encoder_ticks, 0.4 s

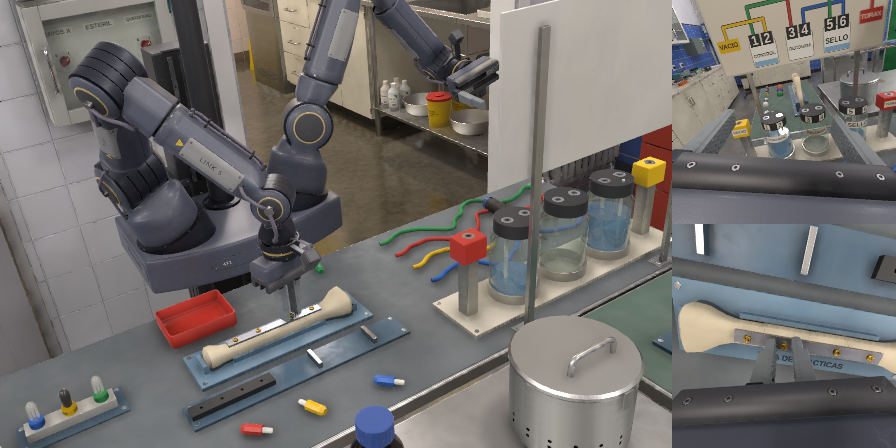R joints -11 44 14 106 -42 46 -139, 422 -54 53, 0 0 -100, 26 -97 0, 17. L joints 65 6 -20 113 90 85 25, 318 544 299, 100 -4 -8, -6 -96 -27, 110. Torso joints 539. Base. Camera 1340 -429 741, -78 41 -47, 51 86 -9
1918,2554,2209,3259,1576,2574,465,17,2791,2121,1824,3336,3069,3012,2331,110,539,0,0,2048

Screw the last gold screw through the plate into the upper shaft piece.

1917,2553,2208,3261,1577,2574,465,0,2791,2121,1824,3336,3069,3012,2331,110,539,0,0,2048
